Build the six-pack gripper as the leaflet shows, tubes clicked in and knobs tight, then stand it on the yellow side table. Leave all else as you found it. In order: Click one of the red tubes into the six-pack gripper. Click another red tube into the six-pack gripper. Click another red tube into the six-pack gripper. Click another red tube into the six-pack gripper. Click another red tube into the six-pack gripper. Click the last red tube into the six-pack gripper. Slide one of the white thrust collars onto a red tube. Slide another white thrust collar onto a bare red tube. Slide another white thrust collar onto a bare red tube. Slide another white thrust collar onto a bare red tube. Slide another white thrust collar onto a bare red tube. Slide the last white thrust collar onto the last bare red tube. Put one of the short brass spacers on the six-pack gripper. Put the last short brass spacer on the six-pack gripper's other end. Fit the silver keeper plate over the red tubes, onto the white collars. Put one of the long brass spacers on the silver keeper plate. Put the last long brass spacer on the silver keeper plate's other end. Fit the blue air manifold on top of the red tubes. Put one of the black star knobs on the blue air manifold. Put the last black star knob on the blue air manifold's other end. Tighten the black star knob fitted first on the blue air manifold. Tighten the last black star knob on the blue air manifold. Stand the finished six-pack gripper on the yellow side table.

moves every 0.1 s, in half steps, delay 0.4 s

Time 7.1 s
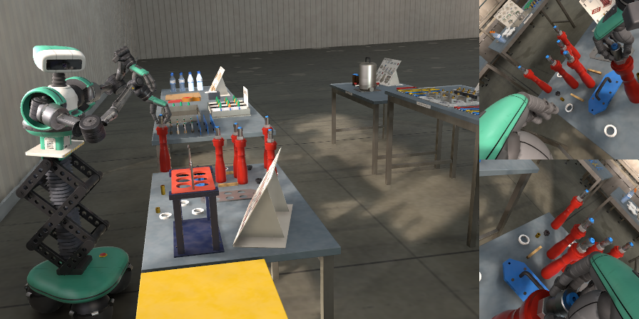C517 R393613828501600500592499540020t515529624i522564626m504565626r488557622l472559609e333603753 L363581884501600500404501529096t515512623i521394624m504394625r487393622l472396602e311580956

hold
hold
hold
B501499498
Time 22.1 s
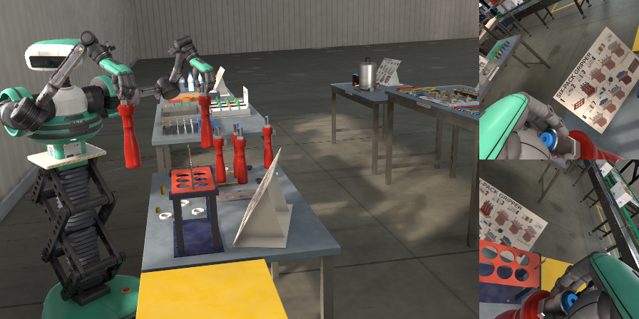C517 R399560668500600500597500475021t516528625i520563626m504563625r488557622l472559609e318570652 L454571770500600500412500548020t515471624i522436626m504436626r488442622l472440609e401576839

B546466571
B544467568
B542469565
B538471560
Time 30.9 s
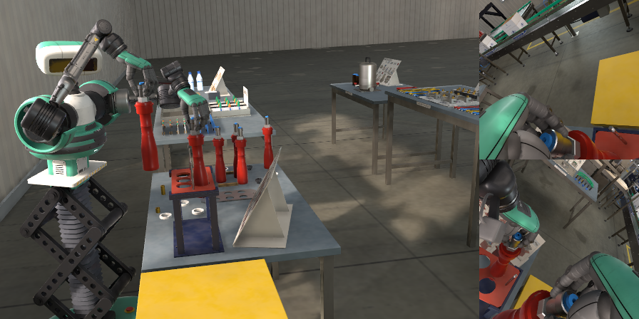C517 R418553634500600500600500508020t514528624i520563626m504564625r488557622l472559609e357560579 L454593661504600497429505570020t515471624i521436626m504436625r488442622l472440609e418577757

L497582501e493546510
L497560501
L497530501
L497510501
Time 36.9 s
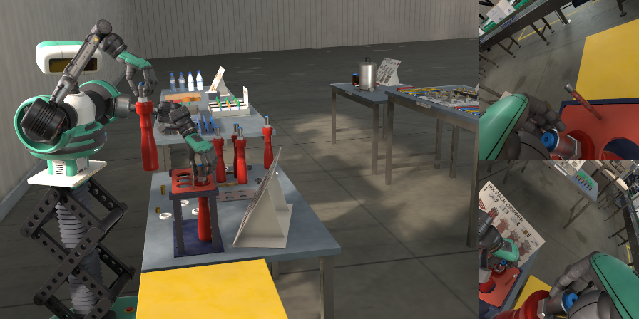C517 R418553634500600500600500508020t515529624i522563626m504564625r488557622l472559609e357560579 L455629660502600499429502570039t515480624i521427625m504426625r488427622l472424609e416593760

R552498575506464485500 L474440600502486501500
R550498575506464485500 L472450608501484503500
R549498572506464485500 L468452606501484503500
R550500570506462485500 L468458608501486503500
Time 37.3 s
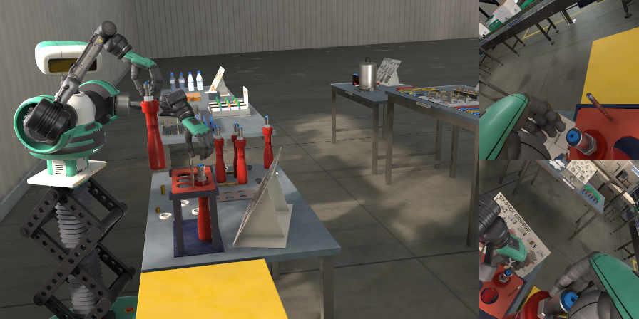C517 R424553642505600502597495524020t515529624i522563626m504564625r488557622l472559609e362561582 L452611669502600498425503567039t515480624i521427625m504426625r488427622l472424609e416587767

R551502568506464485500e539510526 L467460610503486503500
R543512561506468487500 L468468613503484503500
R534522548505476489500 L467472614501484503500
R519518526503486493500 L467480614501484503500
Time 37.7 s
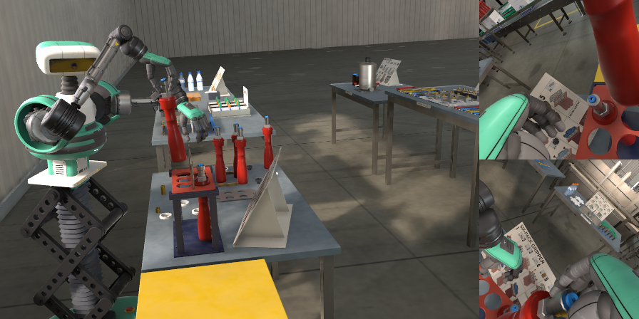C517 R434553657513599509587485547020t515529624i522563626m504564625r488557622l472559609e371563587 L447602690502600498419502558039t515480624i521427625m504426625r488427622l472424609e411583784

Rt502522492 L467482614501484503500
L464484615502484501500
R496498498 L468486608502486501500
L477492571
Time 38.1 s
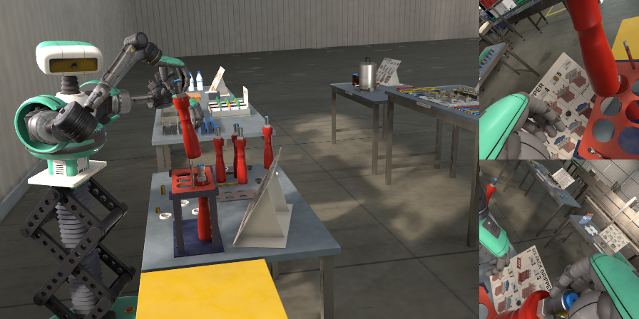C517 R442557667517598514577478560020t515529624i522563626m504564626r488557622l472559609e375566590 L441597710501600499414502550039t515480624i521427625m504426625r488427622l472424609e403581797

Rt502523492i498484494m501491496 L491498531501496503500
hold
hold
hold
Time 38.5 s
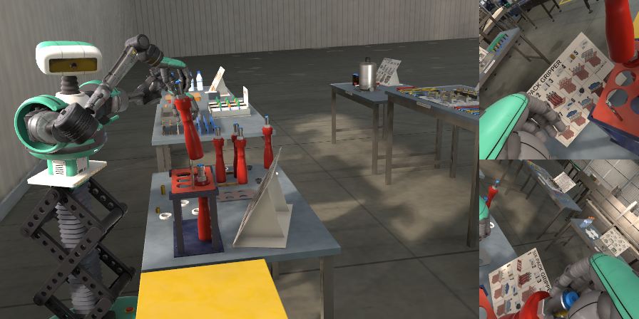C517 R442557667518597514576477561020t515529624i522563626m504564626r488557622l472559609e376567590 L434594732501600499409501541039t515480624i521427625m504426625r488427622l472424609e382578816

hold
R497494503
R497494503 L497498501
hold
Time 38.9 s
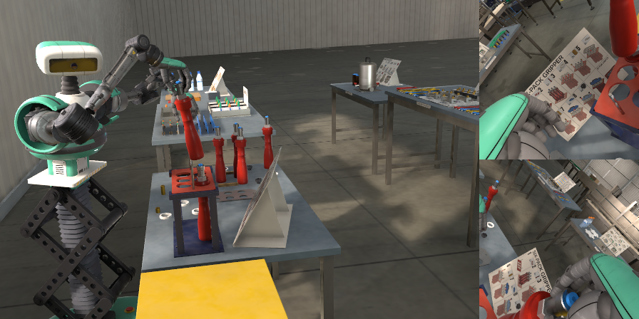C517 R442557667518597514576477560020t515529624i520564626m504564625r488557622l472559609e376567590 L434594733500600500409500541039t515480624i521427625m504426625r488427622l472424609e382578816

hold
hold
R500524509502500496500
R502552516505500493500
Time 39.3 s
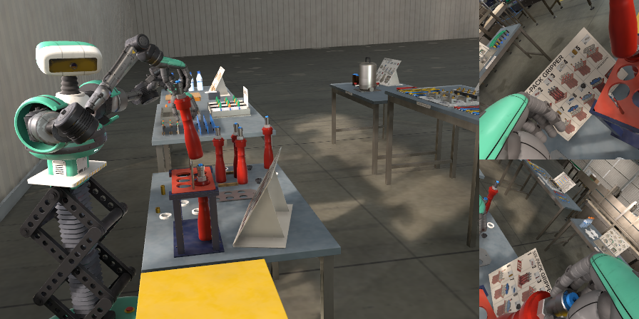C517 R442557667518597514576477560020t515529624i520564626m504564625r488557622l472559609e376567591 L434594733500600500409500541039t515480624i521427625m504426625r488427622l472424609e382578816

R502572514
R501568507
R501554503
R501536503
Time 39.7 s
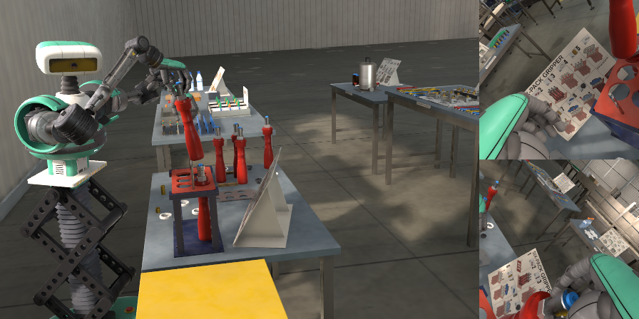C517 R442562669520597516576475560020t515529624i520564626m504564625r488557622l472559609e375570589 L434594733500600500409500541039t515480624i521427625m504426625r488427622l472424609e382578816

R499516502
hold
hold
R500496500
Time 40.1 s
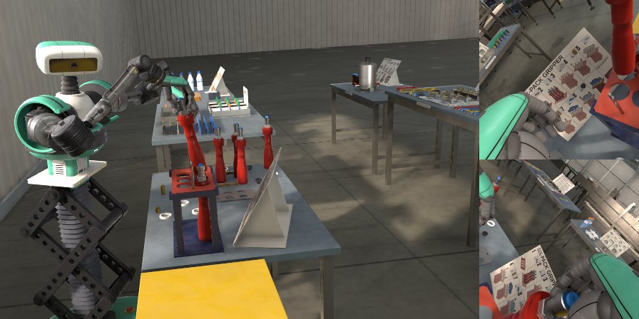C517 R443573670520597517576474560020t515529624i520564626m504564625r488557622l472559609e373575587 L434594733500600500409500541039t515480624i521427625m504426625r488427622l472424609e382578816

hold
R500502500501500498500
R498514499
R497520497502500496500
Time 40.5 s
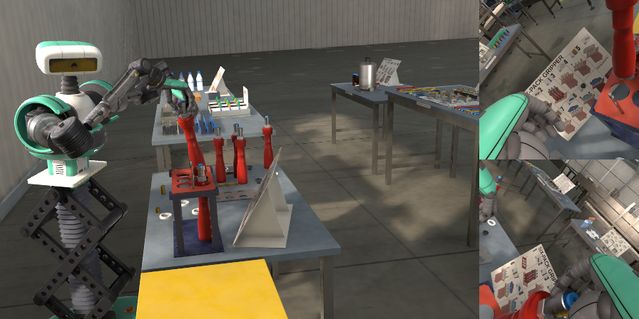C517 R443574670520597517576474560020t515529624i520564626m504564625r488557622l472559609e372576587 L434594733500600500409500541039t515480624i521427625m504426625r488427622l472424609e382578816

R495518496
R491512491
R485506489
R490504493497500501500e492496494
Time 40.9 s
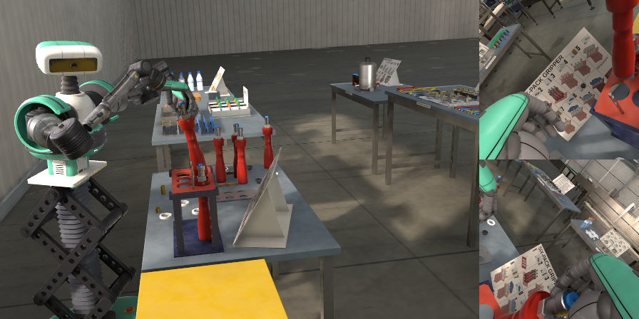C517 R443577670521596517575473560020t515529624i520564626m504564625r488557622l472559609e371578586 L434594733500600500409500541039t515480624i521427625m504426625r488427622l472424609e382578816

R503504503496500505500e508490506
R515506515494500508500
R522506519493500510500
R520506515494500508500
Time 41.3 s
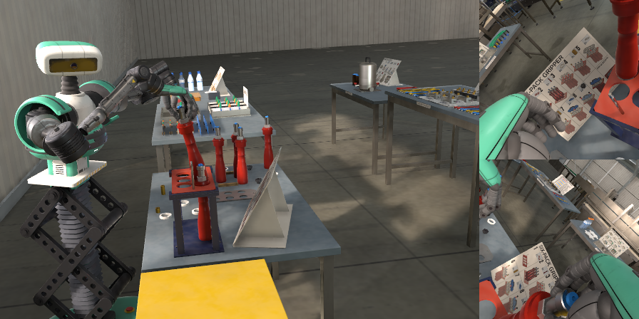C517 R441579668522596517575473560020t515529624i520564626m504564625r488557622l472559609e369579584 L434594733500600500409500541039t515480624i521427625m504426625r488427622l472424609e382578816

R509502509497500503500
hold
Rt501523492i500484494
hold
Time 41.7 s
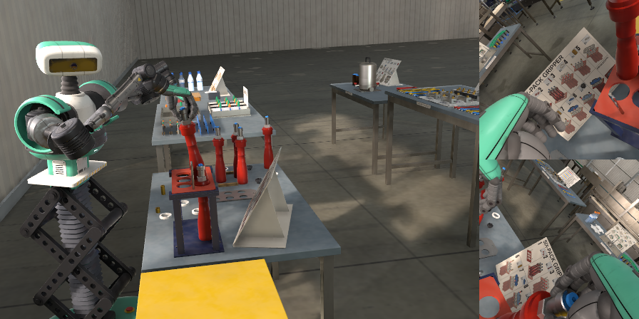C517 R444581671515598513577480561020t515529624i520564626m504564625r488557622l472559609e374577588 L434594733500600500409500541039t515480624i521427625m504426625r488427622l472424609e382578816

hold
hold
hold
R501498498
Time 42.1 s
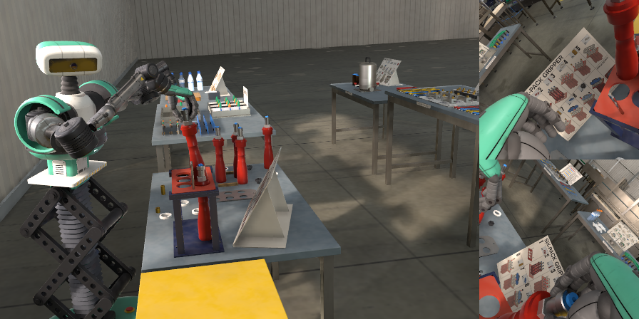C517 R444581671516598512577480561020t515529624i521563626m504564625r488557622l472559609e375577589 L434594733500600500409500541039t515480624i521427625m504426625r488427622l472424609e382578816

hold
hold
hold
R520520515495500507500
R537544530489500515500
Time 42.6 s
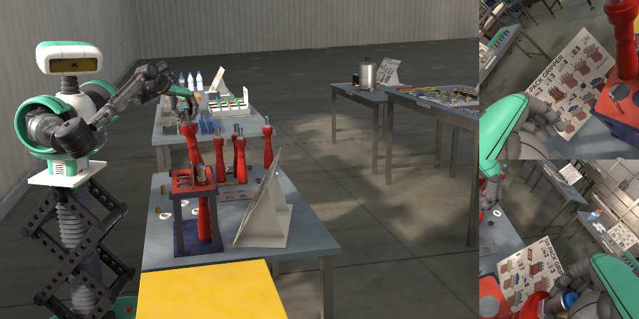C517 R445582671516598512577480561020t515529624i522563626m504564625r488557622l472559609e375577588 L434594733500600500409500541039t515480624i521427625m504426625r488427622l472424609e382578816

R542570534486500516500
R532580527491500511500
R520594515495500507500
R508598506497500503500e499532502
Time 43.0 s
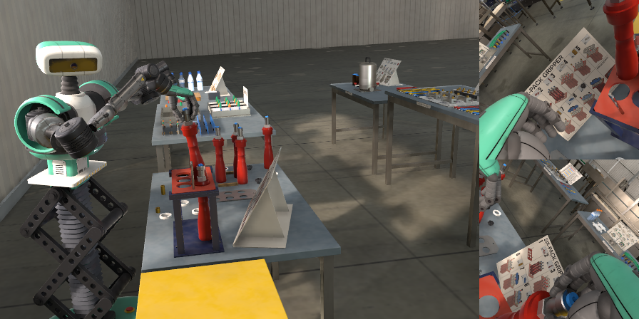C517 R447584673513599510577484561020t515529624i522563626m504564625r488557622l472559609e379577592 L434594733500600500409500541039t515480624i521427625m504426625r488427622l472424609e382578816

R502600501
R500596500
R498584499500500500500
R500560500
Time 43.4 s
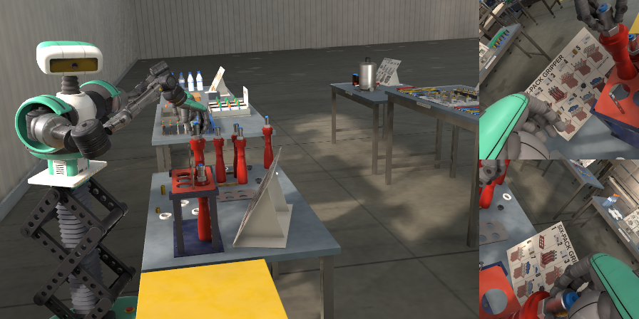C517 R453602677504600504578494562020t515529624i522563626m504564625r488557622l472559609e382583596 L434594733500600500409500541039t515480624i521427625m504426625r488427622l472424609e382578816

R498532499
hold
hold
hold
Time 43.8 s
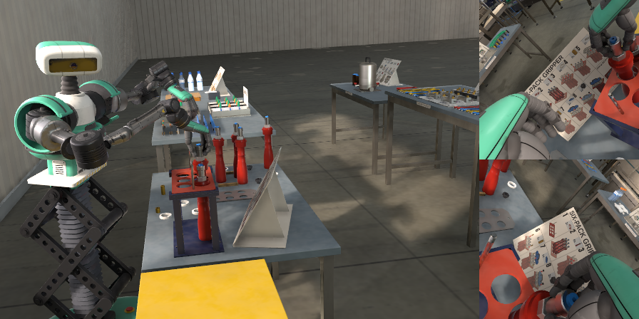C517 R453619677504600503578495562020t515529624i522563626m504564625r488557622l472559609e380588595 L434594733500600500409500541039t515480624i521427625m504426625r488427622l472424609e382578816

hold
hold
R497504501
R496512500
